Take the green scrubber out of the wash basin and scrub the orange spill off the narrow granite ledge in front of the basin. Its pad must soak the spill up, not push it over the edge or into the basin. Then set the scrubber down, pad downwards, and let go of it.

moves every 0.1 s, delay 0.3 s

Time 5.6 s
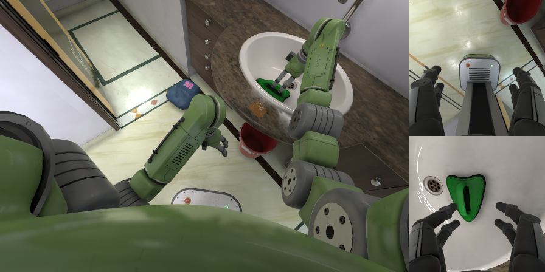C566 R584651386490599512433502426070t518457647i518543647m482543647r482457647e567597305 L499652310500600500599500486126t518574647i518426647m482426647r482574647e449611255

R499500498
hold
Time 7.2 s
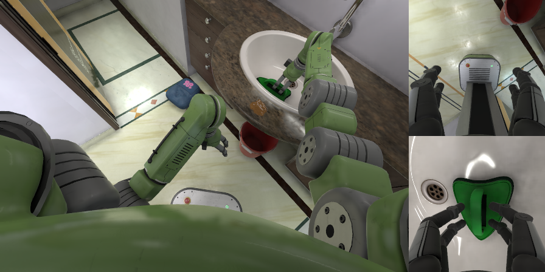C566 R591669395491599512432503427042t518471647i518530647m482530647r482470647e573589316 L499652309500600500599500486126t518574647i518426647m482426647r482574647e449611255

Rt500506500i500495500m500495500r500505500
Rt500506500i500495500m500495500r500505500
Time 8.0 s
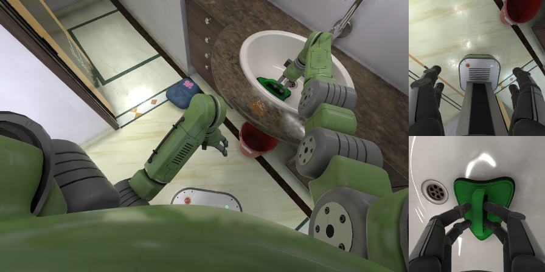C566 R591669395492599513432504427021t518482647i518519647m482519647r482482647e573590316 L499652309500600500599500486126t518574647i518426647m482426647r482574647e449611255

Rt500521492i500474487m500474487r500527486
Rt500521490i500471485m500471485r500529485
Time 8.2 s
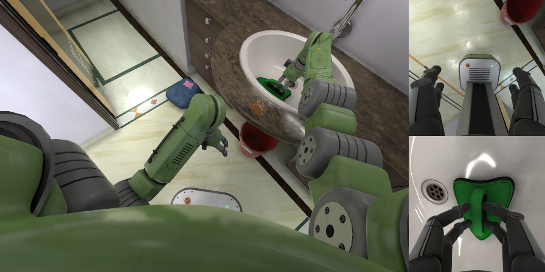C566 R591669395491599513432503427021t518481646i518518647m482517647r482482648e573590316 L499652309500600500599500486126t518574647i518426647m482426647r482574647e449611255

Rt500520491i500472486r500528486
Rt500519491
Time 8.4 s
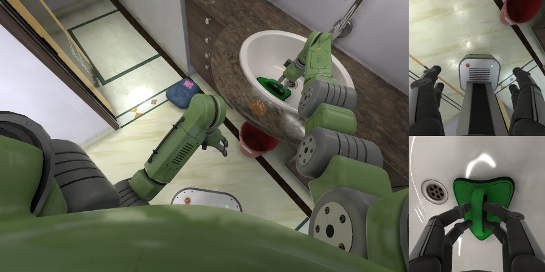C566 R591669395491599513432503427017t518484646i518517646m482517647r482484646e573590316 L499652309500600500599500486126t518574647i518426647m482426647r482574647e449611255

R499498498
hold
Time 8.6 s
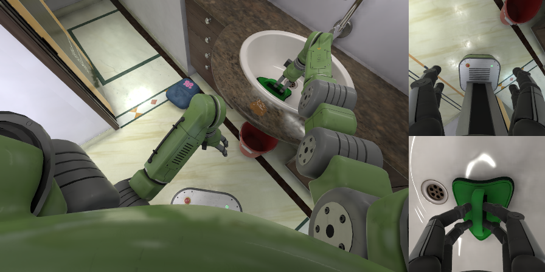C566 R591669395491599512432503427016t518485646i518516646m482516646r482484646e573590316 L499652309500600500599500486126t518574647i518426647m482426647r482574647e449611255

hold
R497491497500501500500
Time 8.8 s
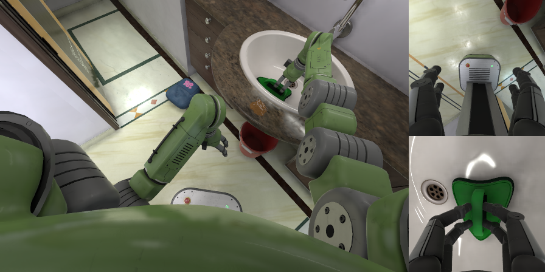C566 R591669395492599512432503427016t518485646i518516646m482516646r482484646e573590316 L499652309500600500599500486126t518574647i518426647m482426647r482574647e449611255

R494481494500503499500
R491469489501504498500
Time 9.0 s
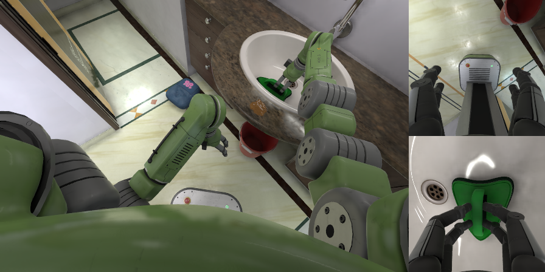C566 R591669395492599512432503427016t518485646i518516646m482516646r482484646e573590316 L499652309500600500599500486126t518574647i518426647m482426647r482574647e449611255

R488460485501505498500
R486453484500506498500
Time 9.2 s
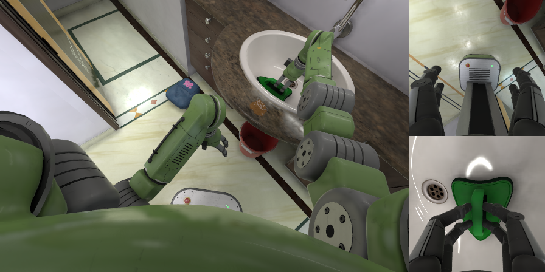C567 R591667395492599512431503427016t518485646i518517646m482516646r482484646e572591315 L499652309500600500599500486126t518574647i518426647m482426647r482574647e449611255

R486451484499507498500
R486452484499507498500
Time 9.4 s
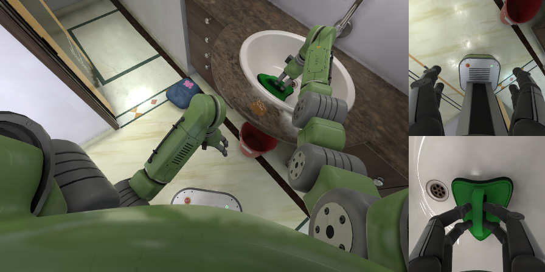C567 R589662393493599513430505429016t518485646i518517646m482516646r482484646e570595311 L499652309500600500599500486126t518574647i518426647m482426647r482574647e449611255

R484452483499507498500
R481454480499507498500
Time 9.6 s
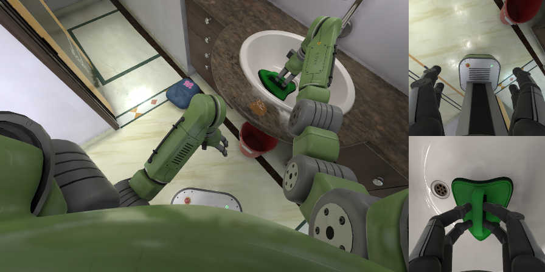C566 R586649389496599514426507433016t518485646i518517646m482516646r482484646e567597307 L499652310500600500599500486126t518574647i518426647m482426647r482574647e449611255

R478458476500508498500
R474467470499508498500
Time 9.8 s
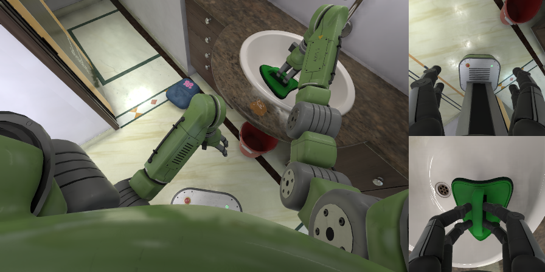C566 R583639386499599514422508437016t518485646i518517646m482516646r482484646e565596305 L499652310500600500599500486126t518574647i518426647m482426647r482574647e449611255

R471475466499508497500
R467487463499508497500
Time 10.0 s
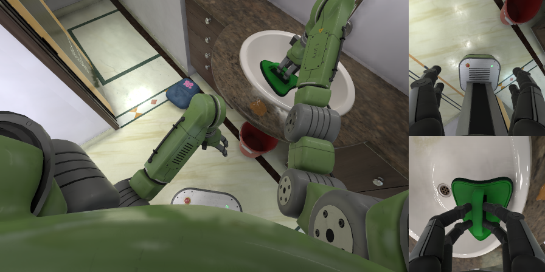C567 R579630381501599514419509442016t518485646i518517646m482516646r482484646e563594302 L499652310500600500599500486126t518574647i518426647m482426647r482574647e449611255

R466497461499508498500
R466506461499507498500
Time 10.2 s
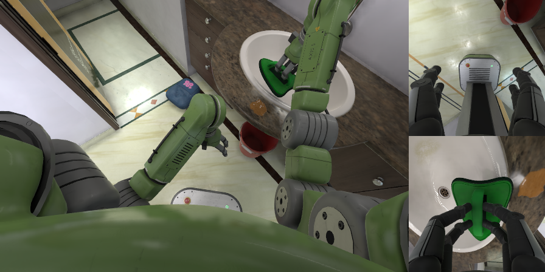C566 R574624374504599515416511447016t518485646i518517646m482516646r482484646e559593298 L499652310500600500599500486126t518574647i518426647m482426647r482574647e449611255

R467511463499506498500
R471513466499505499500
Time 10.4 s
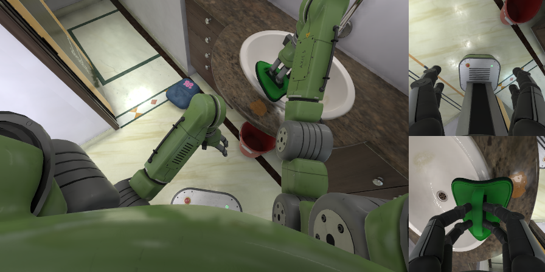C566 R567622366507599515413513452016t518485646i518517646m482516646r482484646e555594291 L499652310500600500599500486126t518574647i518426647m482426647r482574647e449611256

R475512471499505499500
R481510479
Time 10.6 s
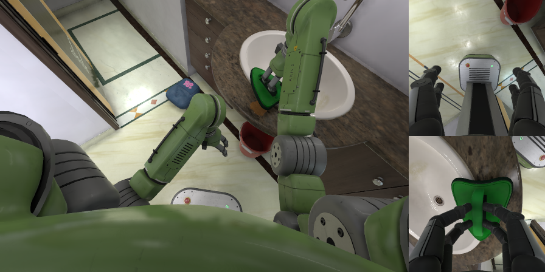C566 R560623358509599514411515457016t518485646i518517646m482516646r482484646e551597283 L499652310500600500599500486126t518574647i518426647m482426647r482574647e449611256

R488507486499502499500
R494503492
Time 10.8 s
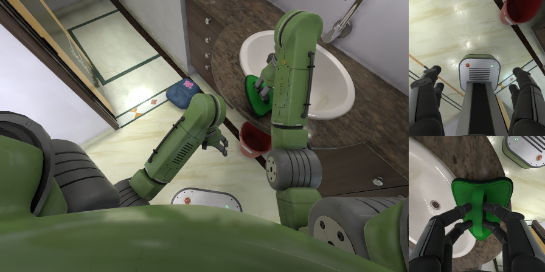C566 R554626352511598514410515460016t518485646i518517646m482516646r482484646e549600276 L499652310500600500599500486126t518574647i518426647m482426647r482574647e449611256

hold
R499500499499500501500
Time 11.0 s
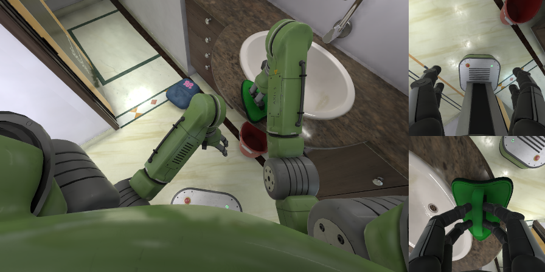C566 R550628348512598514409516462016t518485646i518517646m482516646r482484646e547602272 L499652310500600500599500486126t518574647i518426647m482426647r482574647e449611256

hold
R500499499
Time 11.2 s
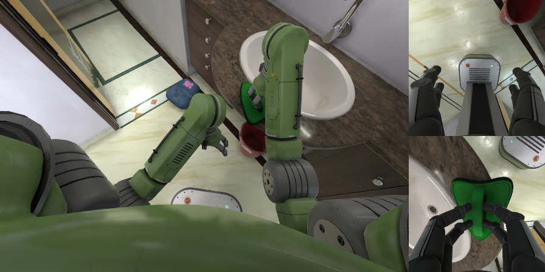C566 R550628347512598513409516463016t518485646i518517646m482516646r482484646e547602270 L499652310500600500599500486126t518574647i518426647m482426647r482574647e449611256

R500499499
R499504502
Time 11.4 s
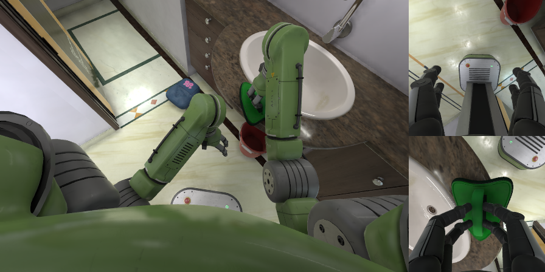C566 R549629347512599512409515463016t518485646i518517646m482516646r482484646e547602270 L499652310500600500599500486126t518574647i518426647m482426647r482574647e449611256

R499508505
R499509504500500499500
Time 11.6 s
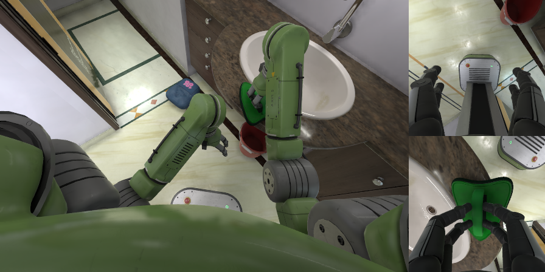C566 R549628347511599512409515462016t518485646i518517646m482516646r482484646e547602270 L499652310500600500599500486126t518574647i518426647m482426647r482574647e449611256

R500509501
R500506499
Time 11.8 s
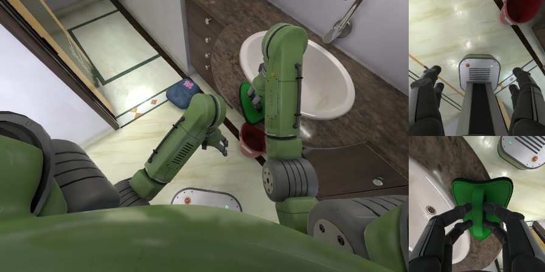C566 R549630347511599512409515462016t518485646i518517646m482516646r482484646e547602271 L499652310500600500599500486126t518574647i518426647m482426647r482574647e449611256

R500504499
R500503499
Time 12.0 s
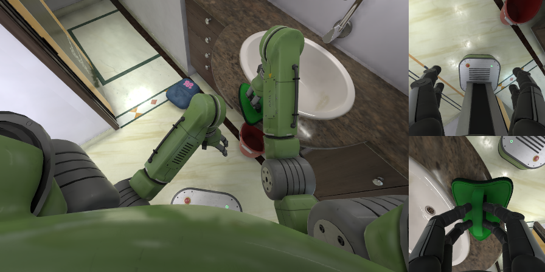C566 R549632348512599512409516462016t518485646i518517646m482516646r482484646e546604272 L499652310500600500599500486126t518574647i518426647m482426647r482574647e449611256

R500503499
hold
